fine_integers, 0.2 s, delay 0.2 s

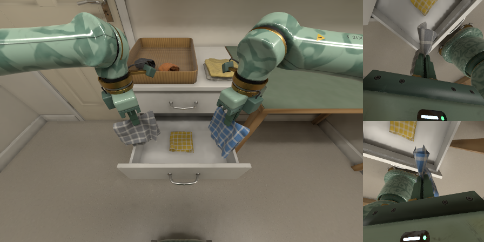R 515 -150 820, -1 0 -100, 51 -86 -1, 4. L 519 146 819, -2 0 -100, -88 -47 1, 3. Base. Head 0 50. Camera 273 0 1109, 64 0 -77, 0 -100 0
51498,-14965,81964,-30231,-8313,101,358,51890,14607,81944,26867,-16093,-190,319,0,0,0,3,8743

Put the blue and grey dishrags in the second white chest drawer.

51992,-14978,80966,-28886,-12237,133,95,52373,14526,80910,25746,-17786,-84,0,5,9,0,6,8741
